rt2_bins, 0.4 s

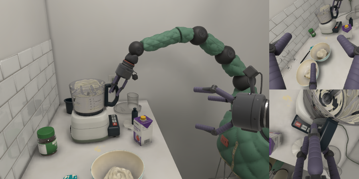R 764 -151 227, 49 10 -87, 82 -39 42, 32. L 545 367 374, 67 -73 -15, -73 -68 1, 102. Camera 778 846 600, -11 -93 -34, -99 12 0

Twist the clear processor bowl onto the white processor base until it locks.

0 128 137 128 128 127 108 255 128 128 128 128 128 128 0
